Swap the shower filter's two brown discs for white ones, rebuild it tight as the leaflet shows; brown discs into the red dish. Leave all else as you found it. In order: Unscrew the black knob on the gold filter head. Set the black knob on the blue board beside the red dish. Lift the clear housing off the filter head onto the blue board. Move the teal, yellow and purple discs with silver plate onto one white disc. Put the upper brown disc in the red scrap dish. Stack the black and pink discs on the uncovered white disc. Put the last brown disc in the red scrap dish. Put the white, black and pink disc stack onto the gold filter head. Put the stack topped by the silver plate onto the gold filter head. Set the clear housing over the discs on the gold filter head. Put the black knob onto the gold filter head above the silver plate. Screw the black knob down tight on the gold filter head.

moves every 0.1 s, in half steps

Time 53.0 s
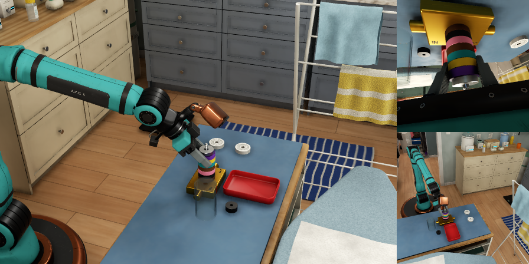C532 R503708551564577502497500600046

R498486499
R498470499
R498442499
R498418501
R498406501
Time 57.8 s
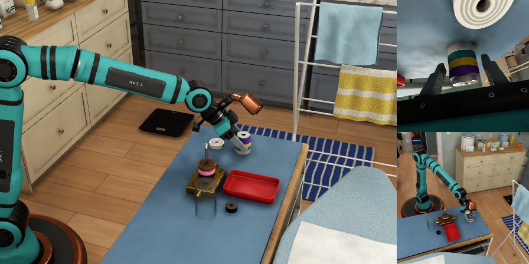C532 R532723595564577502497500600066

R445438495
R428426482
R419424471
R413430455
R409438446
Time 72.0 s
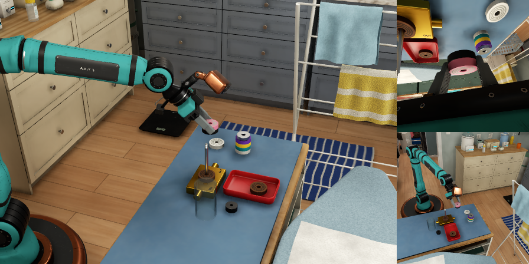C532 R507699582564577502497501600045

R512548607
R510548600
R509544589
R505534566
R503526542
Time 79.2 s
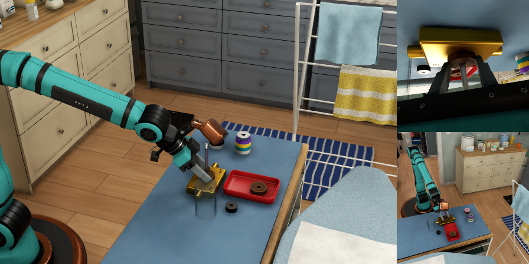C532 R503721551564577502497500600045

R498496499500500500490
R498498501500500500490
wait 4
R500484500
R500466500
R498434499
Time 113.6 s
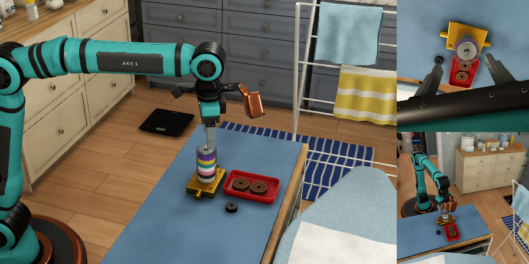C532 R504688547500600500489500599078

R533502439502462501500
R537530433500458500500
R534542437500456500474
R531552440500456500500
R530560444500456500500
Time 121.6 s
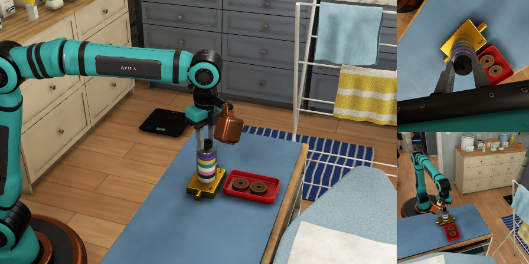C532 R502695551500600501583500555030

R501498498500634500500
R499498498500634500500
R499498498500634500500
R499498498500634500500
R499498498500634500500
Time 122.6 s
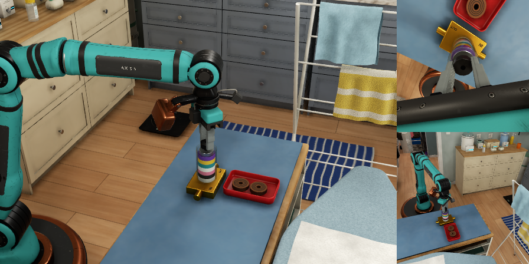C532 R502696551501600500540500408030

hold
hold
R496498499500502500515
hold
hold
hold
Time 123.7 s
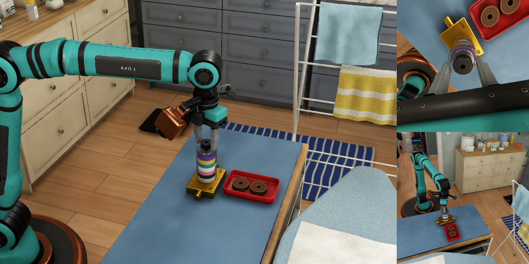C532 R502695551500600500575500434045

R498498499500366500500
R498498501499366498500
R498496501499366498500
R498498501501368498500
R498498501500368500500
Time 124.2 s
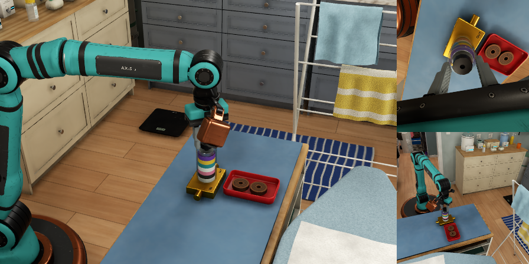C532 R502695551500600500591500542045

R498498499500368500500
R498496501501368498500
R498496499501366498500
R498498501501366498500
R498498499500368500500
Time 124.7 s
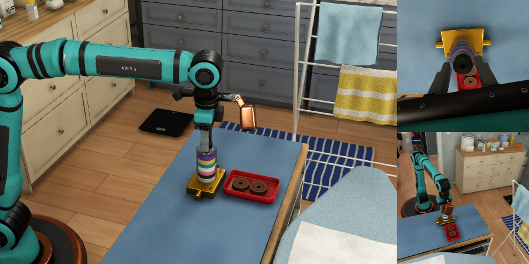C532 R502695551500600500508500600045

R498498501500368500500
R498498499500368500500
R498498501501366498500
R498498499502368501500
R498498501502368501500
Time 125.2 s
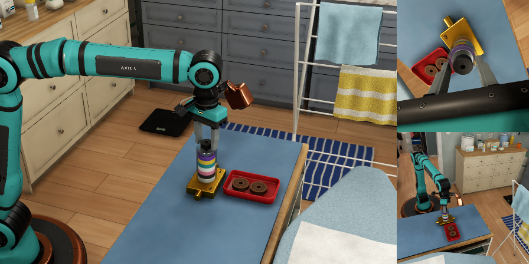C532 R502695551500600500418500557045

R498498499500368500500
R498498501500366500500
R498496501500366500500
R499498502500368500500
R500498500500368500500
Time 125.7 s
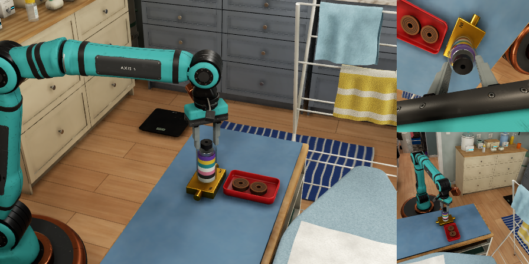C532 R502696551501600500410501457045

R498498499500368500500
R498498499499392502500
R498498501499436502500
hold
hold
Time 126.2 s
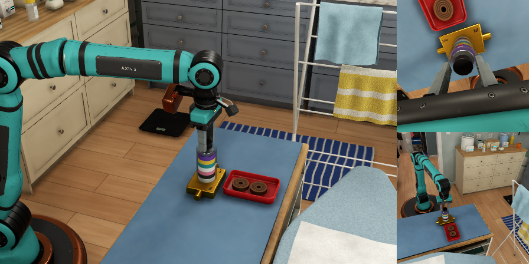C532 R502696551500600500458500409045

R498496499
hold
R498496499500502500460
R498498501500500500460
R498498501500500500460
R498498501500500500490
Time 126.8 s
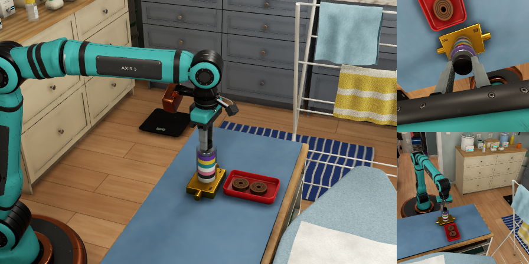C532 R502695551500600500458500409031

R498498501500526500490
R498498501500570500490
R498498501500610500500
R498498501500628500500
R498498501500632500500
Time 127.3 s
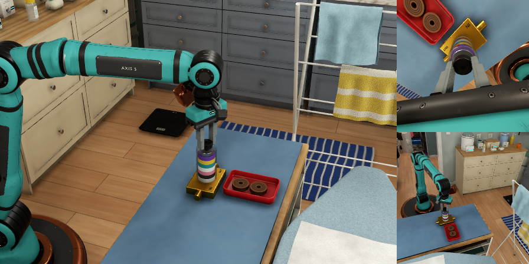C532 R502695551500600500416500446031

R498498501500632500500
R498498501500632500500
R498498501500632500500
R499498502500634500500
R499498502500634500500
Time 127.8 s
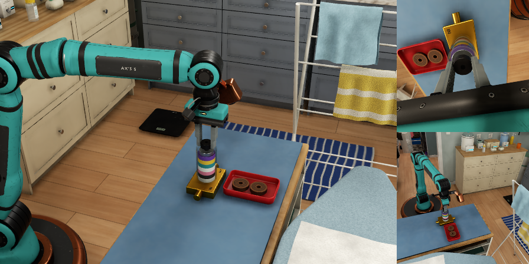C532 R502696551500600500411500545031

R499498502500634500500
R500498500500632500500
R500498500500632500500
R500498500500632500500
R500498500500634500500
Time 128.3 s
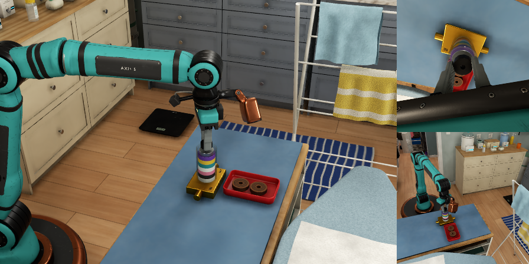C532 R502696551500600501495499600031

R500498500500634500500
R500498500500632500500
R500498500500632500500
R500498500500632500500
R500498500500634500500
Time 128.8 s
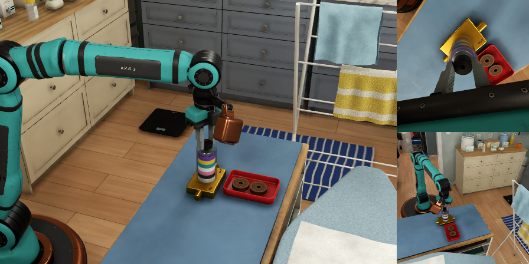C532 R502696551500600500578499563031

R500498500500634500500
R498498499500634500500
R498498499500632500500
R498498499500632500500
R498498499502632501500
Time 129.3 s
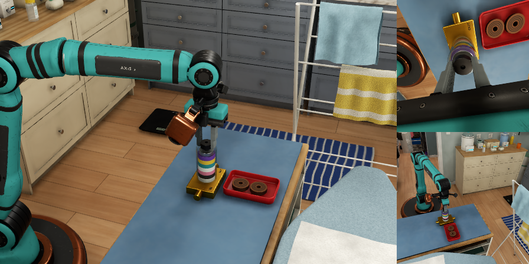C532 R502696551501600500589499455031

R498498499502632501500
R498498499502608501500
R498498499502564501500
hold
hold
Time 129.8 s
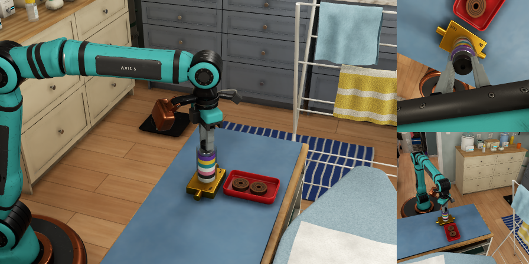C532 R502696551500600500539500408031

hold
R498498499502500501515
hold
hold
hold
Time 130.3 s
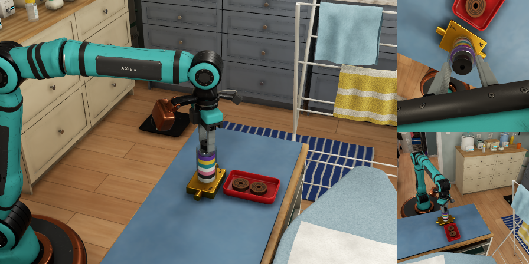C532 R502696551500600500539500408046

R498496501500492500500
R498496501500454500500
R498496501500408500500
R498498501500378500500
R498498499501368498500
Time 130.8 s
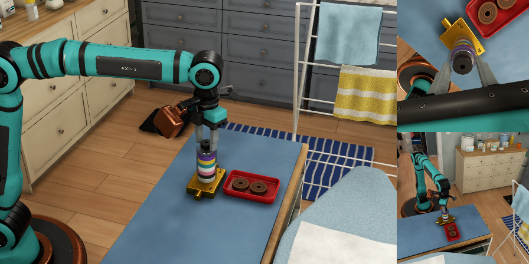C532 R502696551500600501575501434046

R498498501501368498500
R498498499499366498500
R498498501498366499500
R498498501498366499500
R498496501500368500500
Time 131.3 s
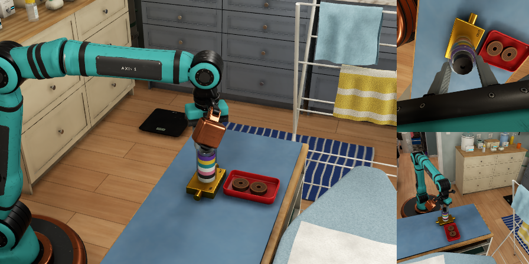C532 R502696551500600500594500533046

R498496499501368498500
R498496499501368498500
R498498501501368498500
R498498501500368500500
R498498501500368500500
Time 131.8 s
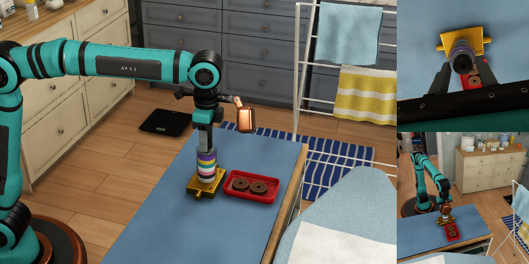C532 R502696551500600500519500598046

R498498499500366500500
R498498499502366499500
R498498499502366501500
R498498499502368501500
R499498502500368500500
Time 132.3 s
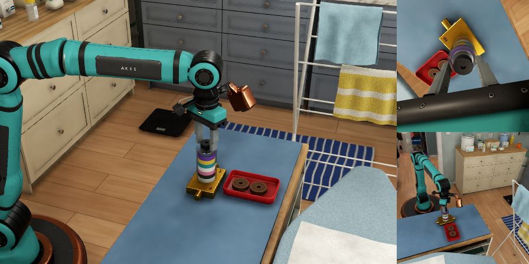C532 R502696551500600500424500565046

R498498501501368498500
R498496501500368500500
R498496499500368500500
R500498500500368500500
R500498500500366500500
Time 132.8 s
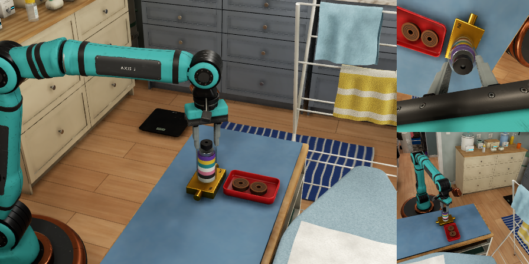C532 R502696551501600500405501468046

R498498501499366502500
R498498501499374502500
R498498501500414500500
hold
R498496501500490500500
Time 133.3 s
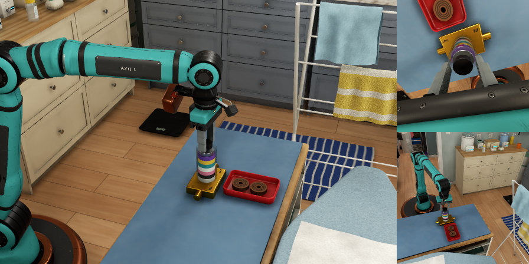C532 R502696551501600500458501409046

hold
hold
R498498499500502500460
R498498499500502500460
R498498499500500500462
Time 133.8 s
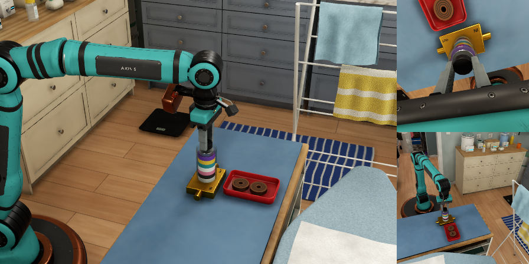C532 R502696551500600500458501409032

hold
R498498499500508500500
R498498501500548500500
R498498501500592500500
R498498501500622500500
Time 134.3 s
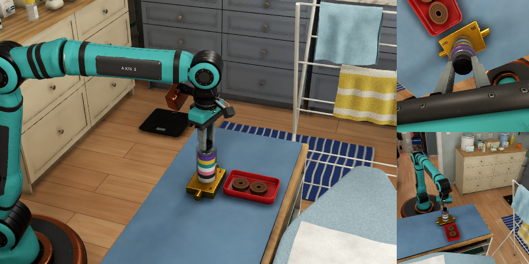C532 R502696551500600500436500423031

R498498499500630500500
R498498499500632500500
R498498499500632500500
R498498499500634500500
R498498499500634500500
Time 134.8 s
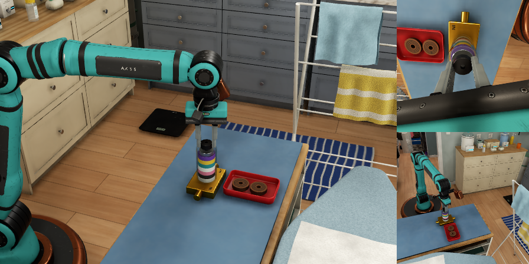C532 R502696551500600500400500505031

R498498499500634500500
R498498499500632500500
R498498499500632500500
R498498499500632500500
R498498499500632500500
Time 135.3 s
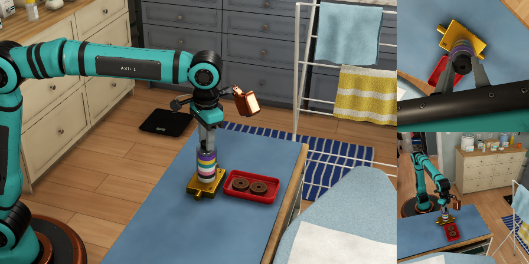C532 R502696551500600500464500593031

R500498500500634500500
R500498500500634500500
R500498500500634500500
R498498499500632500500
R498498499500632500500
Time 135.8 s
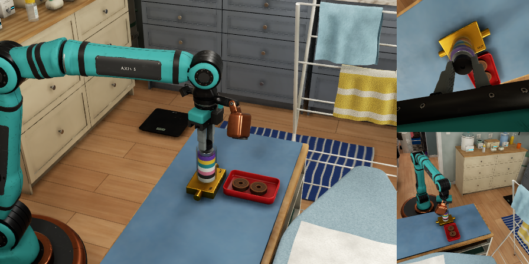C532 R502696551500600500555500584031

R498498499500632500500
R498498499500632500500
R498498499500634500500
R498498499500634500500
R498498499500634500500
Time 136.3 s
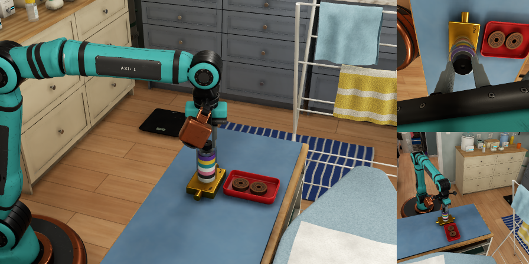C532 R502696551500600500599500484031

R498498499500632500500
R498498499500632500500
R498498499500624500500
R498498499500586500500
R498498499500542500500
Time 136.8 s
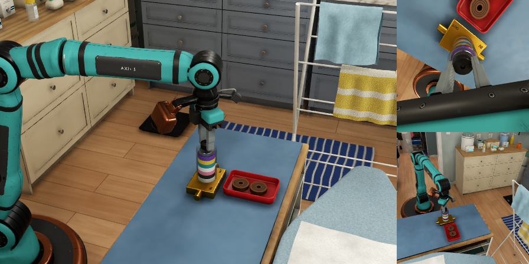C532 R502696551500600500543500410031

hold
hold
hold
R498498499500500500515
hold
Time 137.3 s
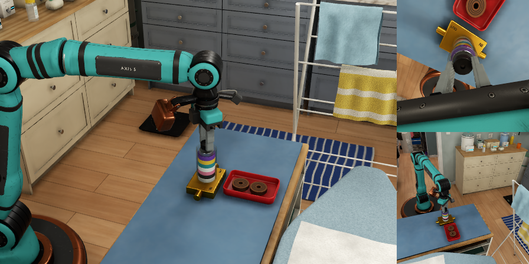C532 R502696551500600500539500408041

hold
hold
R498498501500474500500
R498498501500430500500
R498498501500390500500
